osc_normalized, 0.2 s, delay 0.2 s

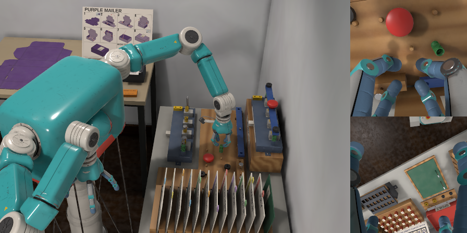R 282 -248 401, 0 0 -100, 79 62 0, 126, tips 0 -73 123, 72 0 123, 0 72 123, -72 0 123. L 433 443 110, 1 2 -100, -87 50 0, 29, tips 0 21 123, 21 0 123, 0 -21 123, -21 0 123. Base. Camera 896 -935 1388, -35 70 -62, 89 45 1

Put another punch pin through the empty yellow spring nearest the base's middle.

[0.000, 0.000, 0.000, 0.000, 0.000, 0.000, -1.00, 0.000, 0.000, 0.000, 0.000, 0.000, 0.000, 0.000, 0.000, 0.000, 0.000, 0.000, 0.000, 0.231, -0.179, 0.011, -0.015, 0.009, 0.002, 0.54, 0.000, 0.000, 0.000, 0.000, 0.000, 0.000, 0.000, 0.000, 0.000, 0.000, 0.000, 0.000, 0.000, 0.000, 0.000]
